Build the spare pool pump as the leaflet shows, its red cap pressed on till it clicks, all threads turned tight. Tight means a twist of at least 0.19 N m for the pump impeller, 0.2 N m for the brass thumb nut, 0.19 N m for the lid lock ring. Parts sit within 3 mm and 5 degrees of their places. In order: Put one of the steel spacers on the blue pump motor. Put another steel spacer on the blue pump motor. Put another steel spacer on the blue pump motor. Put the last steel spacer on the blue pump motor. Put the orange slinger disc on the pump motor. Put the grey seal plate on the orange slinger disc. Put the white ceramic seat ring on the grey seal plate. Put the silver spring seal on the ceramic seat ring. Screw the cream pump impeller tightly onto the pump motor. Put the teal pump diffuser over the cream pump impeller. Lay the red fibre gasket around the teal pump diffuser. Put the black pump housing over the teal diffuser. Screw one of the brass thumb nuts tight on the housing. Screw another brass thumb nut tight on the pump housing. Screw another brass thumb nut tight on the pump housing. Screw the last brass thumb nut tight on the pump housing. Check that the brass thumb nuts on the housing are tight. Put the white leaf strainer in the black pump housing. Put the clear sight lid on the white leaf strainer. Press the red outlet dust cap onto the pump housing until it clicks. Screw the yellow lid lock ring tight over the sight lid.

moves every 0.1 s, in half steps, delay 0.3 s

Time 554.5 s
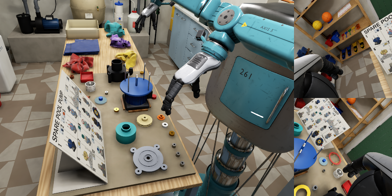C536 R509595542500600500420500440096t515488623i521606624m504606625e519531494 L533584361500600500580500560096t515512623i521394624m504394625e591535313

hold
Rm500498500
Ri498500500m500481499
Ri496500500m500456485
Ri495500500m501445462
Rm502459456
Ri498500500m502483469
Rm501496487
Rm500499494
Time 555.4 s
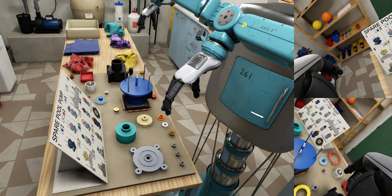C536 R509595542500600500420500440073t515488623i516605624m505548591e519531494 L533584361500600500580500560096t515512623i521394624m504394625e591535313

Rm500500496
R500486500m500500497
R500466500e507476495
R500466500e508472494
Re506486500
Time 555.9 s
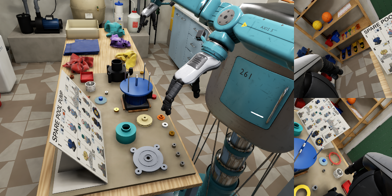C536 R509594543500600500420500440072t515488623i516605624m506544575e519531493 L533584361500600500580500560096t515512623i521394624m504394625e591535313

R500498500
hold
hold
hold
R498498496500498500500
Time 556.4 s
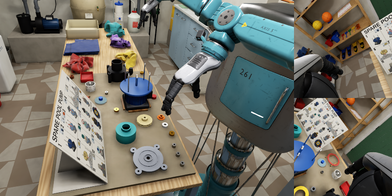C536 R509590543500600500420500440072t515488623i516605624m506544575e521527493 L533584361500600500580500560096t515512623i521394624m504394625e591536313

R494494492500494503500
R488490486502490504500
R484486482500486506500
R479484478502482507500
R476480473502480510500
R475478466502476510500e499474477
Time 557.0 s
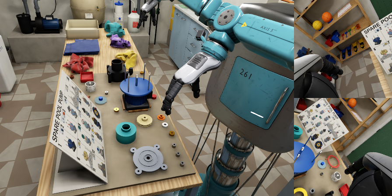C536 R507589540498600501423499436072t515488623i516605624m506544575e520526491 L533584361500600500580500560096t515512623i521394624m504394625e591536313

R474476463503472508500e500470473
R476478461509470505500e494474468
R484490464513472498500e491478462
R502512477522476485500e486488457
R521532498529484472500e483500460
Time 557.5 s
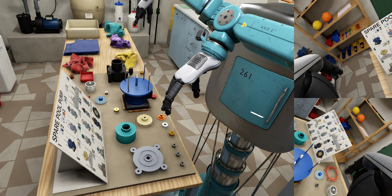C536 R500583532489599502440495420072t515488623i516605624m506544575e519520485 L533584361500600500580500560096t515512623i521394624m504394625e591535313

R539544517531494463500e480512465
R552546529534498460500e479520470
R561544537537498457500e478526471
R568536541541498456500e478528471
R574528547542496454500e479530473
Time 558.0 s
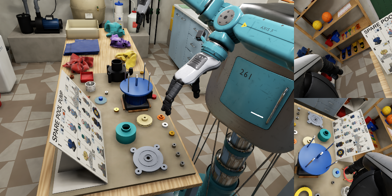C536 R504588530506597522454522414072t515488623i516606624m506544575e515519476 L533585361500600500580500560096t515512623i521394624m504394625e591536313

R578518551545492451500e479536473
R580504555545488449500e479540470
R576490556546482447500e479546470
R572478558547478446500e480550468
R563468558546472444500e482558470
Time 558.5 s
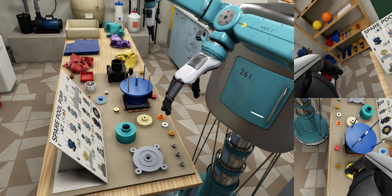C536 R527596545543568559480571432072t515488623i516606624m506544575e509529467 L533585361500600500580500560096t515512623i521394624m504394625e591536313

R553458557543468442500e485560472
R539452555540462442500e487564469
R522450550536456441500e490568472
R506452546530452438500e495572476
R490460540524448438500e499576477
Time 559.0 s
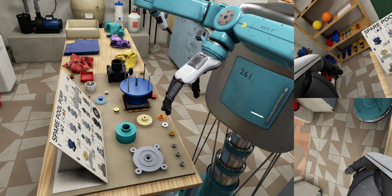C536 R544586562545513588536588469072t515488623i516606624m506544575e504544460 L533584361500600500580500560096t515512623i521394624m504394625e591535313

R477474533516444439500e504576481
R467494524506442437500
R464512516497442435500
R467522513489444427500e518584495
R471516511484448411500e523578505
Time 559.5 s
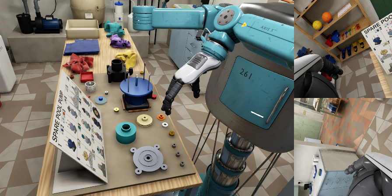C536 R542575573501480598579560512072t515488623i516606624m506544575e504559456 L533585361500600500580500560096t515512623i521394624m504394625e591535313

R475494509485452396500e522562518
R480470506493460390500e518542525
R485458502501468392500e515528528
R486454498507472398500e512522528
R490454493510474398500e513520531
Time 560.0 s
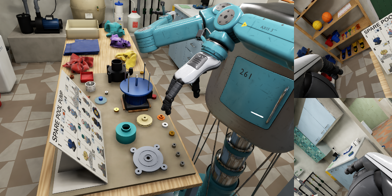C536 R530578576447519582582488556072t515488623i516606624m506544575e510581457 L533584361500600500580500560096t515512623i521394624m504394625e591535313

R495456490511476396500e513520531
R498458485511476396500e515518531
R492466479514474396500e515516528
R463480472513460398500e515518522
R403516454505436409500e516524512
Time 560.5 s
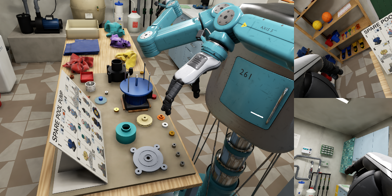C536 R528568574468559574521428567072t515488623i516606624m506544575e513587465 L533584361500600500580500560096t515512623i521394624m504394625e591535313

R338566424488410437500
R297612381466392466500e515532478
R298626338447386487500e517534475
R334606320433394493500e528538502
R394556358435420491500e539534549
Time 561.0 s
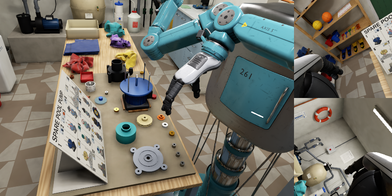C536 R510571563483572567438439550072t515488623i516606624m506544575e517592467 L533585361500600500580500560096t515512623i521394624m504394625e591536313

R450510424446454485500e545520587
R480484465455478481500e545502604
R492480476459490473500e545490602
R499488475463494466500e543480595
R507498474470496464500e541476582
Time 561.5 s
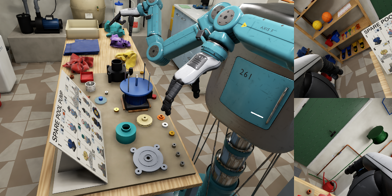C536 R473592525464593500407464510072t515488623i516606624m506544575e525601473 L533584361500600500580500560096t515512623i521394624m504394625e591536313

R516508480482494470500e542482566
R526518486494486480500e547494552
R535524492502478491500e553504540
R540524498507472498500e557508533
R543520501509470502500e556508530
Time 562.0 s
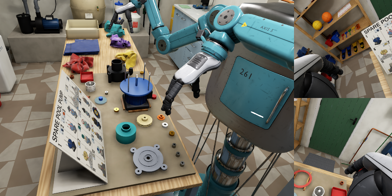C536 R475590517494596473400497509072t515488623i516606624m506544575e537597496 L533584361500600500580500560096t515512623i521394624m504394625e591535313

R543516501507470504500e556504530
R543514501507472504500e558500529
R544508502509474502500e558494529
R544504502509476502500e553490528
R543502501506476503500e552488526
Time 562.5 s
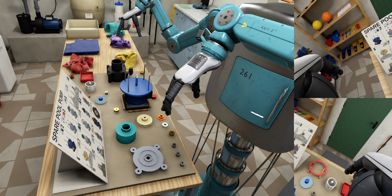C536 R487597517503598479402499482072t515488623i516606624m506544575e555598507 L533585361500600500580500560096t515512623i521394624m504394625e591535313

R540498501504478501500e548484525
R540494501504480501500e545480522
R538494500504480501500e543478521
R534492499504480501500e539476520
R531490499504482501500e535476518
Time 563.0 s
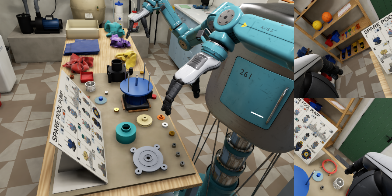C536 R498597517504599487407499462072t515488623i516606624m506544575e566595513 L533585361500600500580500560096t515512623i521394624m504394625e591536313

R530488497503484500500e533476517
R527488498503486500500e530476514
R524488498503486500500e526476513
R521490498503488500500e523480510
R520490496501490501500e522482509
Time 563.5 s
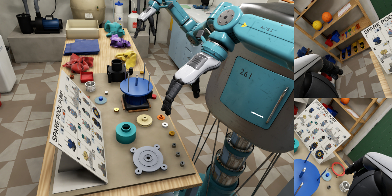C536 R507595517505600491415500447072t515488623i516606624m506544575e577589518 L533585361500600500580500560096t515512623i521394624m504394625e591536313

R517490496500490500500e520482508
R515490498501492499500e516484506
R513492498501494499500e512486505
R508494497500494500500e512486505
R507496498
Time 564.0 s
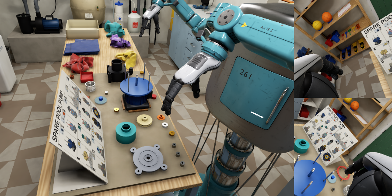C536 R513591517505600494422500437072t515488623i516606624m506544575e584583521 L533584361500600500580500560096t515512623i521394624m504394625e591535313

R506496500500498500500
R503498500500498500500
hold
hold
R505516480500498500500t500505501i500495501 L516502477
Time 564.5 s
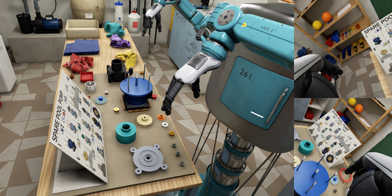C536 R516590516505600495425501434072t515488623i516606624m506544575e586581522 L533584361500600500580500560096t515512623i521394624m504394625e591536313

R511532456499496499500t500511501i500489501 L533504449
R518550430497494494500t500511501i500488501 L552506420
R522562411494492495500t500513500i500487500 L564508401
R523570404494492495500t500512500i500487500 L571510394e601508417
R524572403494492495500t500512500i500487500 L572510392e614508423
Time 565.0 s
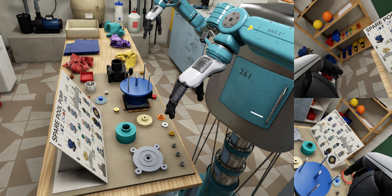C536 R517594512506600495426501433063t515493624i516599625m506544575e588583521 L536585356500600500580500560096t515512623i521394624m504394625e595536308

R524572403494492495500t500513500i500487500 L572508392e626512431
R524572403494492495500t500511500i500488500 L572510390
R523572401494492495500t500510500i500489500 L572510390
R523572401494492495500t500509500i500496500 L573510391
R524572403494492495500t500508500i500496500 L573510391
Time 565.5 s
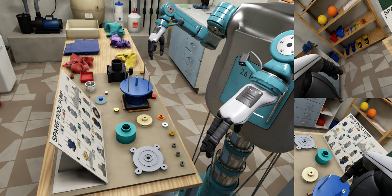C536 R524614484513599491431502427031t515514624i516577625m506544575e597596511 L557588325500600500580500560096t515512623i521394624m504394625e631541284

R524572403494492495500t500506499i500492499m500500499 L572508390
R524572403494492495500t499500500i500499500 L571508391
R524572403494492495500t500503499i500497499 L571510391
R523572401494492495500t501513497i501489497m500500498 L571510394
R523572401494492495500t501502500i500499500m500500501 L568510400
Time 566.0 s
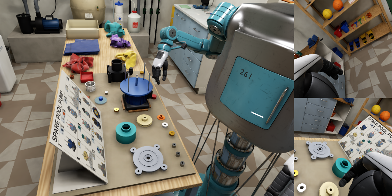C536 R530632460518598488437502423015t515526624i516567625m506544574e600604504 L574590298500600500580500560096t515512623i521394624m504394625e661547281

R523570401493492496500t500506499i500495499m500500499e493526466 L553506419
R524572403494492495500t499493502i499508502m500500501e487524469 L536504443
R523570407496492496500m500500501e476522475 L519502471
R522566411496492496500e476522473
R517552431496494496500
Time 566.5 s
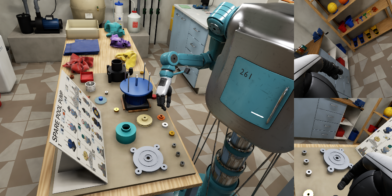C536 R536652433524596485443501418006t516532623i516561624m506544574e600613493 L592592271500600501580500560096t515512623i521394624m504394625e685551288

R512536451497496497500
R506518476497498500500
hold
R500500500
hold
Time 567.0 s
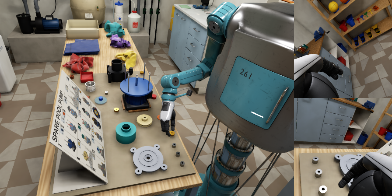C536 R542667411529594483449501414014t515526625i515567625m506544574e595619484 L594593268500600500580500560096t515512623i521394624m504394625e687551289

R501502499
R507512490e494500503
R515526481e492500506
R516536477e496502499
R516538477499502499500e494502497
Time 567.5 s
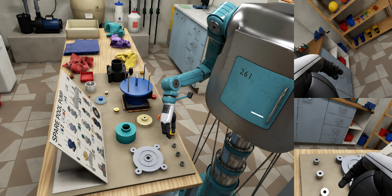C536 R543669410529594483449500414014t515526625i515567625m506544574e595619484 L594593268500600500580500560096t515512623i521394624m504394625e687551289

R511536485e485500505
R504532496500500500500e486500506
R501518499
R501506499
hold
